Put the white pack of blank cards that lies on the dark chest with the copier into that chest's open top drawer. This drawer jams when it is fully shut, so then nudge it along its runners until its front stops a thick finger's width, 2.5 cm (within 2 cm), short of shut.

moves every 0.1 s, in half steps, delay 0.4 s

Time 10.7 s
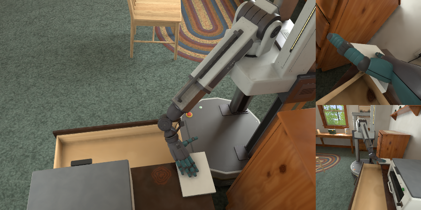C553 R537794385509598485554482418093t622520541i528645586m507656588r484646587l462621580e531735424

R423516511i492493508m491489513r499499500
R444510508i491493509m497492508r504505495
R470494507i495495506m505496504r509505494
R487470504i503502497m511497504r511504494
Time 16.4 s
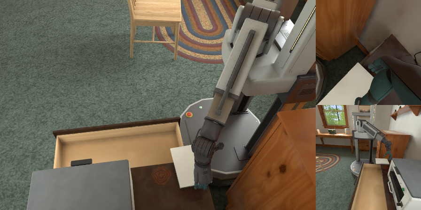C553 R555771361489591539526541413084t515498622i521596621m504597623r488598620l472596601e559705384

R465496524507534483500i500496500m500497500r500496500l500496501
R465496526507534483500t500498500r500498500
R465498526505534483500t500499500i500498500
R465500526505534485500i500501500
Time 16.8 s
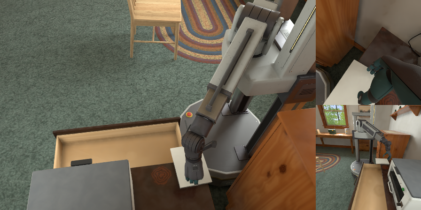C553 R549768365509590543511542410059t515511622i521585623m504584623r488584620l472586605e550703387

R465500526507534483500t500507499i500497500m500497500
R463502526507534483500t500501500i501500500m500499500l500502500
R463504526507534483500t500504500i500499500m500499500l500500501
R465504528507534483500t500499500m500501500
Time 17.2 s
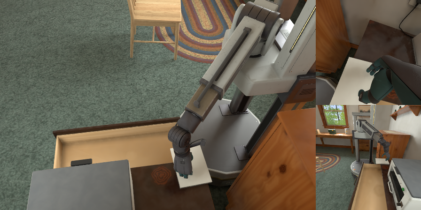C553 R543767370531585542493546411054t515512622i521581623m504581623r488581620l472582606e539704392

R465504528507534483500
R465508528507534483500
R465510528507534483500
R467510529507534483500
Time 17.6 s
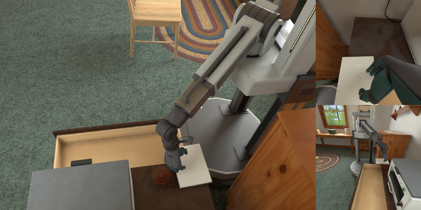C553 R536767375552578535478552417049t515516622i521580623m504579623r488581620l472583606e529706398

R469512529507534483500
R469514529507532483500
R470516531507532483500
R472516532507534483500
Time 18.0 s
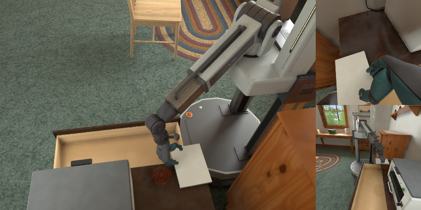C553 R529767380569569523465559428050t515515622i521580623m504580623r488581620l472582606e520709406

R473516530507534483500
R476518530507532483500
R480520531507532483500
R483520529507534481500
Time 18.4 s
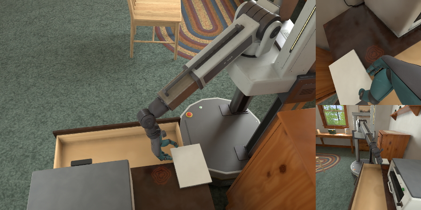C553 R524769386581558507457568441050t515515622i521580623m504580623r488581620l472582606e512713414

R485520530507534481500
R489520529507534483500
R491520529507532483500
R495520528507532481500
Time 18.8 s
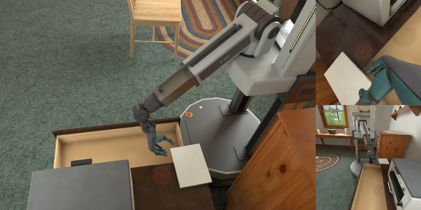C553 R519772392588547489453576456050t515515622i521580623m504580623r488581620l472582606e507718423

R498520526507532481500
R502518525507532481500
R506520523507534481500
R511518520507534481500
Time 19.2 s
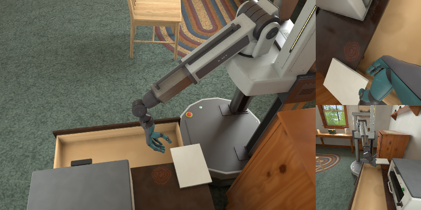C553 R516775397588536469455585471050t515515622i521580623m504580623r488581620l472582606e505724432

R513518519507532481500
R515516519505532481500
R519516518505532481500
R524514514507532481500
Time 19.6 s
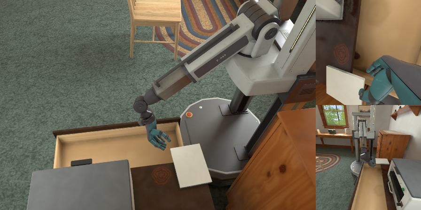C553 R517779401582525449463592486050t515515622i521580623m504580623r488581620l472582606e507729441

R524514512507532481500
R525514510507530481500
R525512508505528483500
R523510508504524487500
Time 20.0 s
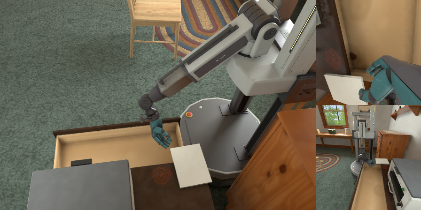C553 R520781404571517431475597498050t515515622i521580623m504580623r488581620l472582606e513733448

R517508507504518489500
hold
R500504502500502498500
hold
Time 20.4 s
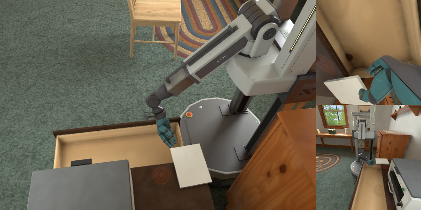C553 R525784406555512417489599507050t515515622i521580623m504580623r488581620l472582606e521735452

hold
R509502481t500501500m500498500r500498500l500498500
R521502463t500504500i500496500m500495500r500495500l500495501
R526502456m500495500l500496501
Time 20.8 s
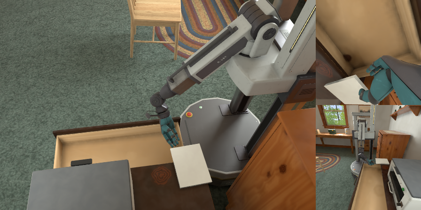C553 R527784406549510413495599509050t515515622i521580623m504580623r488581620l472582606e525736454

R526502456500502500500m500495500r500495500l500499500
R526502456t500502500i500496500m500495500r500494500l500497500
R526502458i500494500m500495500r500494500l500495501
R523498461t500503500i500494500m500495500r500494500
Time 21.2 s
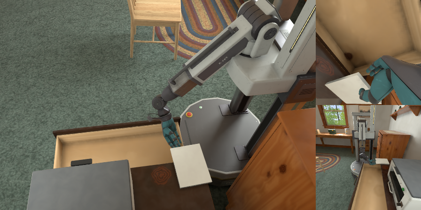C553 R530784401549511413495599509046t515517622i521579623m504577623r488578620l472579607e527736451

R518496469t500504500i500493500m500495500r500494500l500494500
R509498481t500505500i500494500m500495500r500494500
Rt500505500i500493500m500495500r500494500l500496500
Rt500505500i500493499m500495500r500494500l500495500
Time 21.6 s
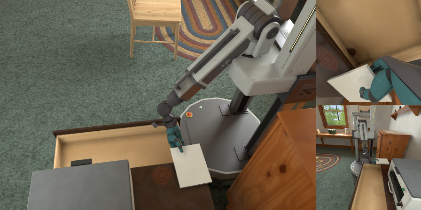C553 R536784392548511413495599509037t515520622i521573623m504571623r488571620l472575608e532735443

Rt500505500i500494499m500495500r500499500l500494500
Rt500505500i500495499m500494500l500494500
Rt500505500i500502501m500494500l501495500
Rt499505500m500500499l501496500
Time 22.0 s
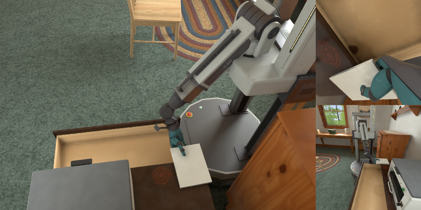C553 R538784388548511413495599509025t515525622i521565623m504565623r488564620l472569608e534735439

Rt499505500m500501499l500496500
Rt500505500l500495500
Rt500505500l500501500
Rt500503500
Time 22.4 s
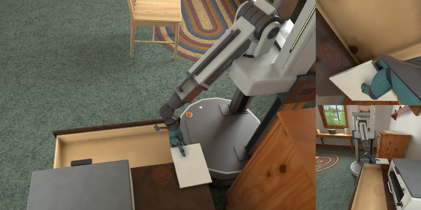C553 R538784388548511413495599509016t516530622i521562623m504560624r488564620l472562608e534735439

Rt501511496i500493499m500497499r500497499l501498500
Rt503521490i500486497m501494498r500496499
Rt504529484i500482495m501491497r500495498l500495499
Ri499486496
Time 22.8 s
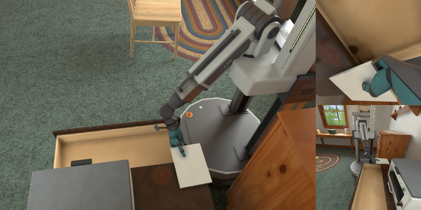C553 R538784388548510413495599509013t515535623i521564623m504561623r488564620l472561608e534735439

R498498502t504529484i499486495m500491496
R497480506496500497500l501499500
R494462509491500494500t504529485i500485495r500499500l501500500
R492452511487500492500
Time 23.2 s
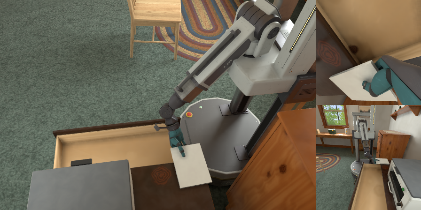C553 R538783388548510413495599509007t515537621i521559622m504559622r488560619l472560608e534735439

R492454511487500492500i499484495l500498500
R495470507
R497490504
Rt503528485r500498500l500498500
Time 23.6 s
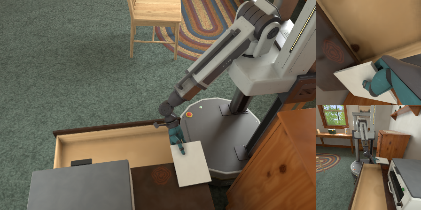C553 R537778389548506413497600505006t516538621i522560622m504559622r488560618l473560608e534732441

hold
R497502504
R484500520500498500500
R467498539502496502500t502528485m501491497r500498499l500499500
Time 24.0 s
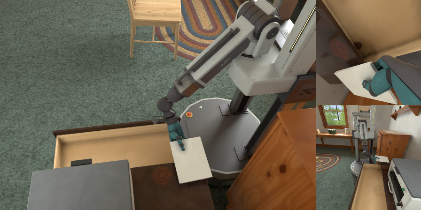C553 R536772390548501413500600501006t516538621i521560622m504559622r488560619l473558608e532729444

R451494559504492503500
R443490571506490503500
R440492577505490505500
R438494577505490505500
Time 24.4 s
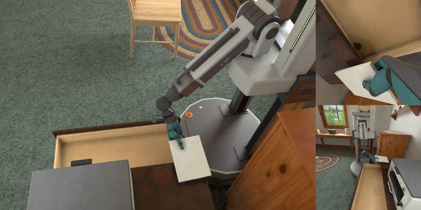C553 R535772393549501413499600501006t516538622i521560622m504559622r488559619l473557607e531729445

R436502574508490503500
R431512569511488504500
R427528556515486505500
R424542540517484505500
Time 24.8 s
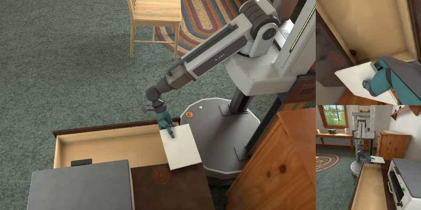C553 R523770408555507417495600505006t516538622i521559622m504559622r487558618l473556607e521726454

R427558510517484505500
R434566482515482507500
R449568457511482506500
R462568439508482503500
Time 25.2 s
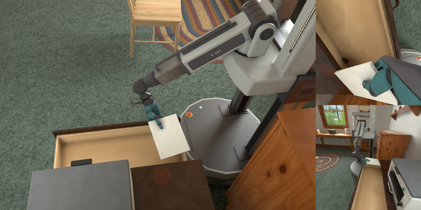C553 R509774422562516423491599514006t516538622i521559622m504559622r487558618l473556607e506725462

R476566429502484502500
R485562424498486502500
R490560427496486499500
R493560436496486499500
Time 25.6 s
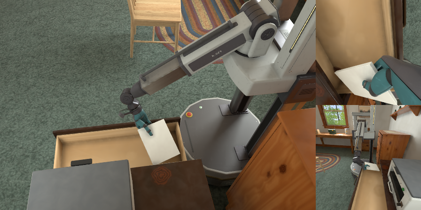C553 R497788417570526434485596522006t516538622i521559622m504559623r487558618l473556607e490734453

R496554455496490499500
R496546475496494499500
R497540491t501528485l501499500
R498534498
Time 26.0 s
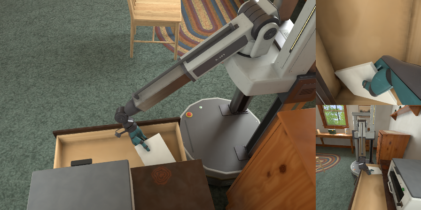C553 R494801402578526442482597519006t516538622i521559622m504559623r487558618l473556607e483746436

R500520500
hold
hold
R500502500503500505500t500522490i500488497m500494498
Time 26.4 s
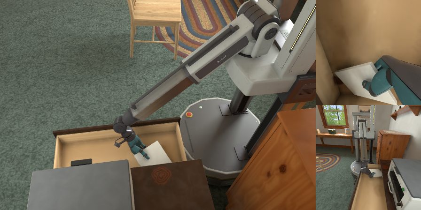C553 R494810397580524445482597517006t516538622i521559622m504559623r487558618l473556607e480756429

R500502500506500511500t500508497i500496499m500498499r500499500l501500500
R500506500508500514500t500499500i500501500m500501500r500501500l500501500
R500510502509500516500
R500512502509498516500i500501500m500501500r500501500l500501500
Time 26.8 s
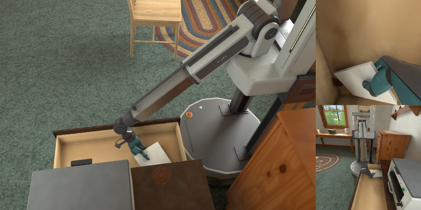C553 R494812396580525445481597517006t516538622i521559622m504559623r487558618l473556607e480759429

R497512504509498516500t500500499i500501500m500501500r500502500l500502500
R491512507511500518500t500499499i500503501m500503500r500504500l501499500
R486510510511500518500t500495499i500507501m500507500r500507500l500507500
R484508511509500518500t500492499i500511500m500510500r500510501l500509500
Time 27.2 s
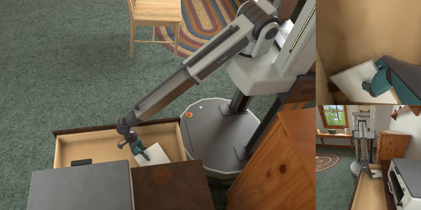C553 R494813396577536447471593522010t516535622i521560622m504560623r487559618l473558608e483756428

R481506513509500518500t500489499i500514499m500512500r500511501l500513500
R481502515511500516500t500486499i499517498m500512500r500512501l500513499
R481498513511500516500t500492500i499514497m500507500r500509500l499509499
R481498513511500516500t500498500m500503500r500505500l499506499
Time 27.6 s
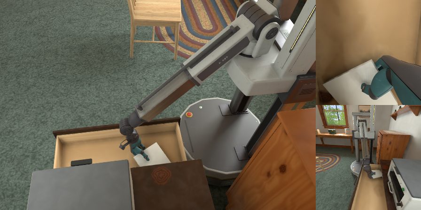C553 R492816398572549451460587528022t515529622i521566623m504564623r487565619l474563608e487753426

R483500513511500516500i500507499r500501500
R481500513509500516500i501504500r500499500
R480500513508500514500i501502501m500499500l500499500
R475500518507500507500i501500501
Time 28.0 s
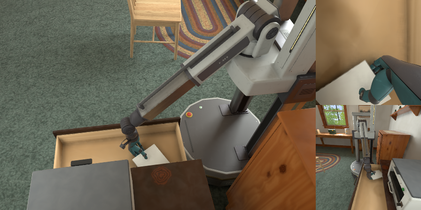C553 R487816401565561455450579535048t515516621i520581621m504577623r487578620l473577607e489750425

R470500521i500499501
R479502515i500495501l500499500
Ri500494501
Ri500494501
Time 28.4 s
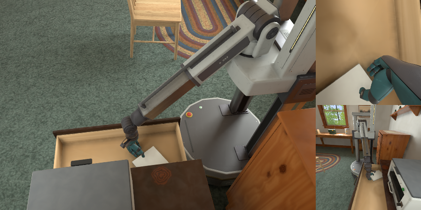C553 R483815404558570459442571540047t515518621i521584622m504577623r487577620l473578607e491748425

hold
R498498502i500499500m500498500r500498500l500492501
R496480510500502500500t500504501i500496500m500495500r500495500l500489501
R497458518500504500500i500493500m500495500r500495500
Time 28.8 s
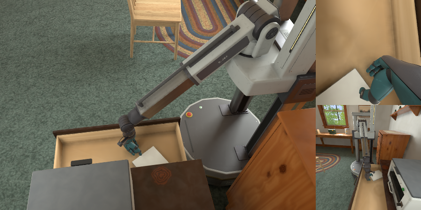C553 R480815406558571460442571541045t515518621i521579623m504577623r487577619l473577607e488747426

R497436530500506498500t500504500i500494500m500495500r500495500
R495422542500508498500t500505500i500493500m500495500r500495500l500496500
R490418557498508498500t500505500i500493500m500495500r500495500l499495500
R488422571498510498500i500493500m500495500r500495500l499494500
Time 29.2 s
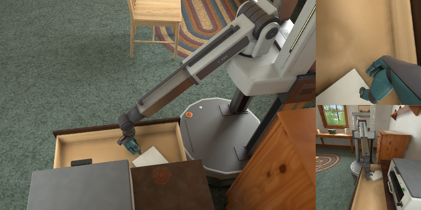C553 R479812407557571459442570541040t515520622i521575623m504574623r487574620l473569608e488746427

R485434585498510498500t500505500i500493499m500495500r500495500l500495500
R484448595496510497500t499505500i500494499m500495500r500495500
R484470603497510495500t499505500i500495499m500495500r500495500
R483488607497510495500t500505500i500498500m500495500r500495500
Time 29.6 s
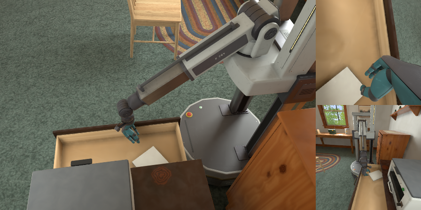C553 R478795417556570456445571544027t516525622i521566623m504568623r487568619l472563608e488731435

R484520603495510495500t500506500i500499500m500495500r500495500
R484548593495510495500t500506500i500499500m500496500r500495500
R486574569495510495500t500505500i500497500m500497500r500497500
R492588543495508495500t500503499
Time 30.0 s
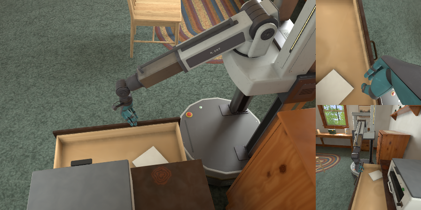C553 R475785437553568450451573547015t515531622i521559622m504562623r487562620l473559608e486721453

R495582515497508495500t501508497i500495499m500497499
R499564494499506496500t500502500i500499500m500499500
R504536476t500500501i500501500m500501500
R504514466m500501500
